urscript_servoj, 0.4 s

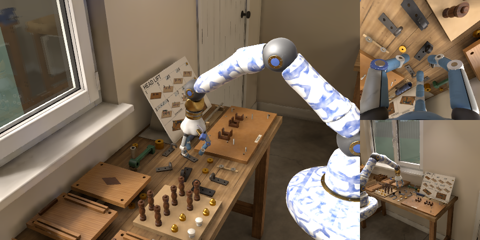R joints -16 39 -12 88 11 49 -25, 595 76 124, 8 2 -100, 91 41 8, 43, tips 0 -34 147, 24 14 147, -24 14 147. Torso joints 519. Base. Camera -66 1053 893, 52 -71 -47, -82 -57 -5
servoj([-0.2794, 0.6832, -0.2105, 1.5385, 0.1933, 0.8579, -0.4291])
rq_move(178)
set_thumb([0.000, -0.034, 0.147])
set_index([0.024, 0.014, 0.147])
set_middle([-0.024, 0.014, 0.147])
set_torso([0.519])
set_base([0.000, 0.000, 0.0000])

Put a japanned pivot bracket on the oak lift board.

servoj([-0.3242, 0.8136, -0.2248, 1.4080, 0.2378, 0.8387, -0.2635])
rq_move(199)
set_thumb([0.000, -0.026, 0.146])
set_index([0.018, 0.011, 0.145])
set_middle([-0.019, 0.011, 0.145])
